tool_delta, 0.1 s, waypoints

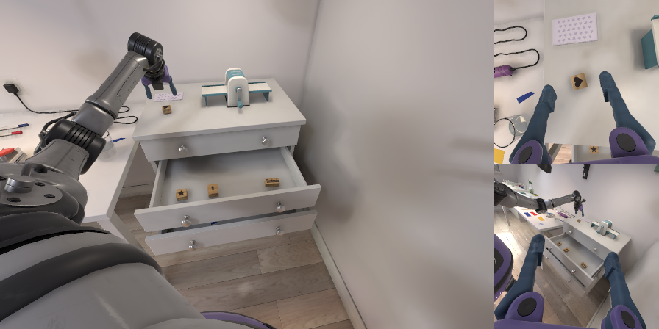R 315 128 182, -78 15 61, 62 4 78, 100. L -324 306 738, -21 80 56, 94 0 35, 75. Camera 1241, 0 68 74, 100 0 0

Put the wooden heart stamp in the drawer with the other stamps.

R500500500500500500500 L494500527501499499500
